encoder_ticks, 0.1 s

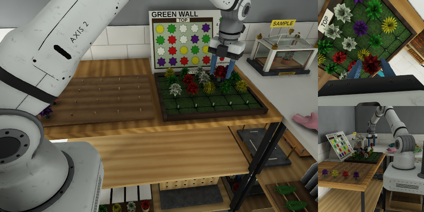R joints 55 46 73 0 60 -12, 440 -536 140, 0 0 -100, -67 -74 0, 52. Torso joints 512. Base. Camera -199 -246 499, 78 -7 -62, -8 -100 2
2669,2574,2880,2048,2736,1910,52,512,0,0,2048

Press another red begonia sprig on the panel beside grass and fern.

2710,2628,2777,2046,2783,1870,40,512,0,0,2048
